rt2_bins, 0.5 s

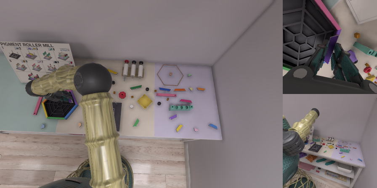R 596 293 67, 18 -23 -96, 61 -74 29, 18. Base. Camera 367 -207 1000, 36 2 -93, 19 -98 5

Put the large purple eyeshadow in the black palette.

0 127 130 111 129 127 126 236 128 128 128
